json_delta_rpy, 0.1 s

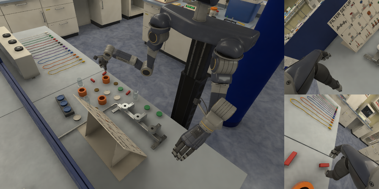R 235 -625 61, 0 1 -100, -17 -99 -1, 48, tips 15 16 124, 24 79 125, 6 79 125, -10 40 66, -21 39 60. L 443 298 217, 0 0 -100, -96 28 0, 96, tips 15 12 123, 21 -106 124, 4 -106 125, -13 -107 122, -28 -104 102. Base. Camera 878 426 895, -54 -50 -68, -71 70 4

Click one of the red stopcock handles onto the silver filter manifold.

{"right": {"position": {"x": -0.3, "y": 0.3, "z": -12.1}}, "left": {"position": {"x": 0.1, "y": 0.3, "z": -0.1}}}
